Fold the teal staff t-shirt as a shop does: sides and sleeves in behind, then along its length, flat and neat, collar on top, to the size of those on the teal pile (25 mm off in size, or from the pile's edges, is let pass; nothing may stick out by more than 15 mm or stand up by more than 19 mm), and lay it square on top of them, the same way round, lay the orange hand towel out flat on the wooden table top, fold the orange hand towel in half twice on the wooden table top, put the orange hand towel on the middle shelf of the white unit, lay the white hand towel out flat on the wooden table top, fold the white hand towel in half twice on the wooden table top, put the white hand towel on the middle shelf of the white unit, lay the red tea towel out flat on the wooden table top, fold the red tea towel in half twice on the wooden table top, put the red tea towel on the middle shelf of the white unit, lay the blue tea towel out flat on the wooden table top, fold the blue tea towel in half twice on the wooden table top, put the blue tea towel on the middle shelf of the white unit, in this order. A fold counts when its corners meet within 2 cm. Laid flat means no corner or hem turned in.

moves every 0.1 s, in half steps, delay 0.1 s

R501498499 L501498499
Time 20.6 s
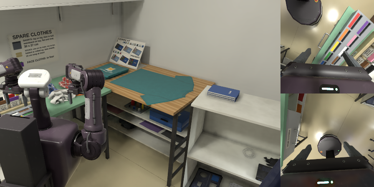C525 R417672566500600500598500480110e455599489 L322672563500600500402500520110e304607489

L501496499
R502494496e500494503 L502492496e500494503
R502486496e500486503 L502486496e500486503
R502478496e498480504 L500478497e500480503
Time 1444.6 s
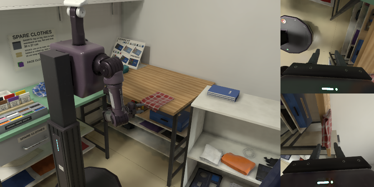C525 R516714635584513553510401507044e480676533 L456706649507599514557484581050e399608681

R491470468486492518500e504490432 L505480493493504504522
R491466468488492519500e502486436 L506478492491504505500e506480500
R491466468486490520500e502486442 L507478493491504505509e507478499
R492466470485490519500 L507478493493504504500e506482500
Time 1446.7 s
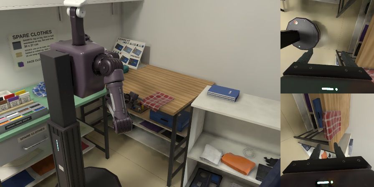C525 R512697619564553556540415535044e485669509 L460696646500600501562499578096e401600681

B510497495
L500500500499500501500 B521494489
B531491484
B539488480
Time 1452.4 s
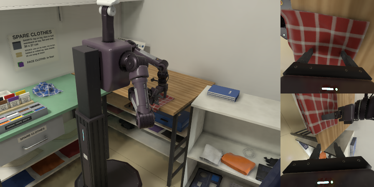C525 R546694626559562552546421541044e514666516 L552714667500600500562500578096e486611678

R491502508497498503500 L500498524
R488502513497498503500 L500498530
R488504516497498503500 L499498533
R488504516497498503500 L498500531
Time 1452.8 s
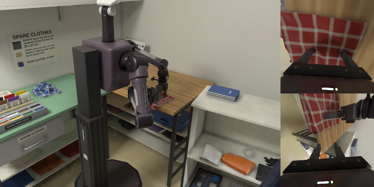C525 R544695629557564552547423543044e513668520 L552714674500600500562500578096e485611678

R485502516497498503500 L498498528
R485504516497498503500 L496498525
R486506518497498503500 L494498527
R485506519497496503500 L493500525
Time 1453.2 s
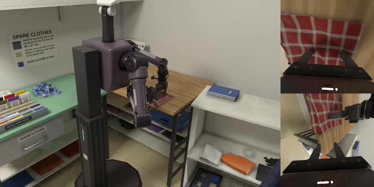C525 R541697633555566551548425546044e510671525 L552714679500600500563500578096e485611679

R485506519497496503500 L493500525
R485506519497494503500 L492498524
R485506522497494503500 L490498522
R484508525497494503500 L489500521
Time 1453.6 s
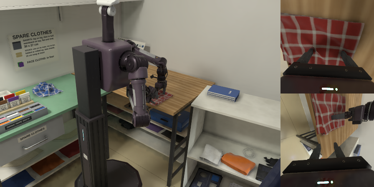C525 R539698637551569552548427549044e509672529 L551714684500600500563500578096e484611681

R482508524496494504500 L489500521
R480508526496492504500 L487498522
R481510527497492503500 L486498520
R481510527497494503500 L488500519
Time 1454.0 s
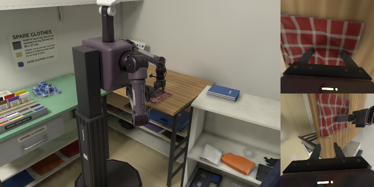C525 R535701643547571552547430554044e508674534 L549714689500600500563500578096e482611684

R480510529497494505500 L488498519
R480510529497494505500 L486498518
R484508525497494503500 L487500512
R486506518 L488498508
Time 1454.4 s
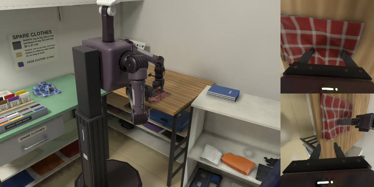C525 R531703649542574552547433558044e507676540 L546714693500600500562500578096e480610686

R492502509500498500500 L493498504
hold
hold
hold
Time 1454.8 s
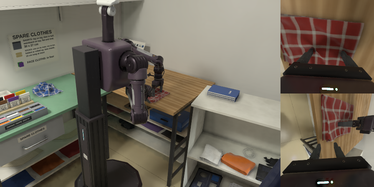C525 R531704650542574552546433558044e507676541 L546714693500600500563500578096e479610687

hold
hold
R500498497
hold
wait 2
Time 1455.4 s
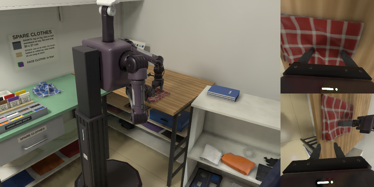C525 R531704650542574552546433558044e507676540 L546714693500600500563500578096e479610687

R500500506 L499498499499500501500
R505500514
R508502525499500501500 L497496497497500503500
R508504530 L497494497496500504500
R508506527499500501500 L499496499496500504500
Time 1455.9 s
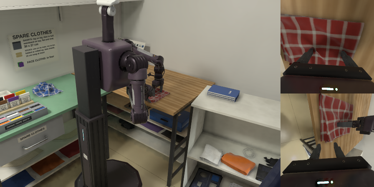C525 R532704654541575552547434559044e507677545 L546713693499600498562502578096e480610685

R507506523497500503500 L497496500496500504500
R506506519
R503508516499500501500 L497498497497500503500
R501510513 L496498498497500503500
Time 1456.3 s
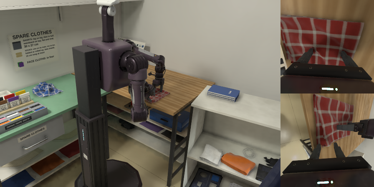C525 R534707660540577550548436560044e506677550 L546713693496600495562507578096e482611683

R501510510
R500510506
R499508501
R499504499
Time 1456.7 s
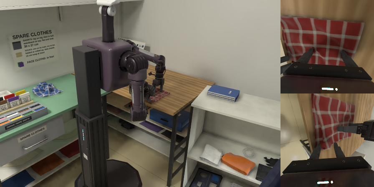C525 R535709661540577550548436560044e505677550 L546713693495600494562507578096e483611682

R499502499
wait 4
L497500497
hold
hold
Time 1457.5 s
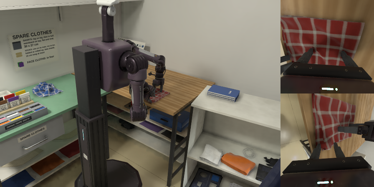C525 R535709661540577550548436560043e505677550 L546713693495600494562507578096e483611682

R500502500
R503502503
R505502503
R507502505
R508502503
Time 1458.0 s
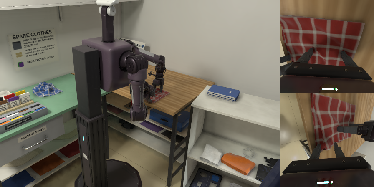C525 R536709662540577550548436560043e505677551 L546713693495600494562507578096e483612682

R507502502
R507502499
R507502496
R509502492
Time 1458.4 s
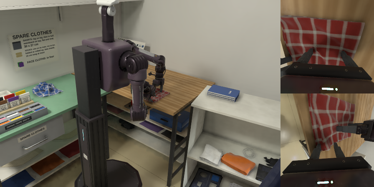C525 R537709662540577550548436560043e505677551 L546713693495600494562507578096e483611682

R509502492
R507500496
R506500498
R506500500
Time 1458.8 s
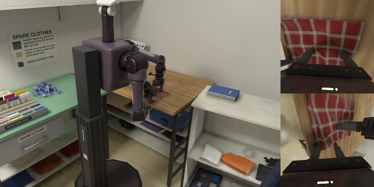C525 R539709662540577550548436560044e506677550 L546713693495600494562507578096e483611682

hold
R501498501
hold
hold
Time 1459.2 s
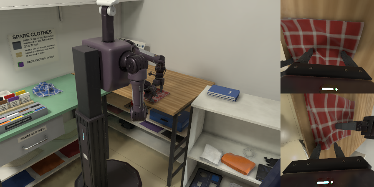C525 R540709662540577550548436560044e506677550 L546713693495600494562507578096e483611682

hold
R499498501503500497492
R498498504506500495490
R501498504
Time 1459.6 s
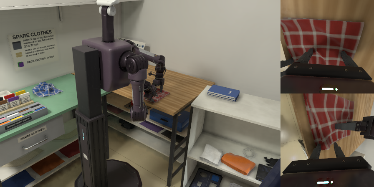C525 R540709663542575552547434558041e506677550 L546713693495600494562507578096e483611682

R504500504503500497491
R505498506503500497500
R502498506503500497500
R504498507
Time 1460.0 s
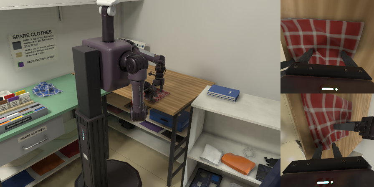C525 R541709664543573553545432557032e505677550 L546713693495600494562507578096e483611682

R504500507501500499500
R504500504
R503500503501500499497
hold
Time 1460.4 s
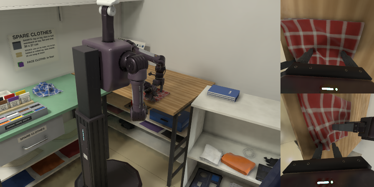C525 R542709665543572554545431557032e505677551 L546713693495600494562507578096e483611682

hold
hold
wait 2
R499498499500500500503
R496496496499500501509
